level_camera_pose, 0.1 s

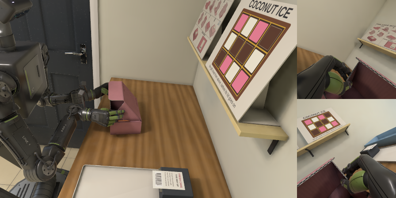R -78 579 810, 88 15 46, 48 -29 -83, 2, tips 16 37 124, 27 58 128, 6 51 125, -10 43 56, -22 42 51. L -114 577 1011, 98 15 -15, -18 30 -94, 5, tips 15 -35 124, 24 -59 126, 7 -52 125, -10 -43 56, -22 -42 50. Base. Camera 706, 5 51 86, 100 -10 0
R480645453588515546548471417002t500500500i500500500m500500500r500500500l500500500 L471644503598515485482530406005t500500500i500500500m500500500r500500500l500500500 B500500500

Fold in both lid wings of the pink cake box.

R479648453588514545547465419000t497508498i496488496m500499499l501499501 L471648501598514485481536409000t497491497i499508498m499507496r500501500
